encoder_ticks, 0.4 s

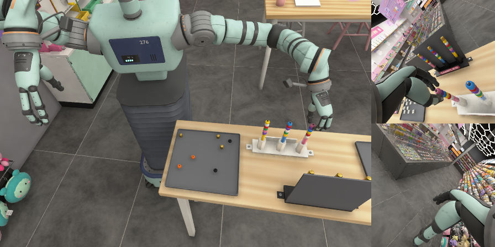R joints 138 56 -90 88 -111 98 -149, 527 -84 1251, 0 0 -100, 100 0 0, 81, tips 13 -10 103, 18 89 104, 3 90 105. L joints -14 74 39 104 91 -88 48, 396 591 972, 0 0 -100, -92 -39 0, 17, tips 12 -24 105, 20 -53 105, 6 -53 105. Torso joints 216. Base. Camera 866 248 1592, -62 -9 -78, -3 100 -9
3623,2688,1025,3051,782,3164,357,81,13,-10,103,18,89,104,3,90,105,1889,2884,2494,3229,3088,1047,2592,17,12,-24,105,20,-53,105,6,-53,105,216,0,0,2048

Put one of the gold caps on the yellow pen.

3623,2688,1025,3052,782,3164,357,81,13,-10,103,18,89,104,3,90,105,1875,2934,2517,3281,3136,1013,2667,18,13,-24,105,20,-54,105,6,-55,105,216,0,0,2048
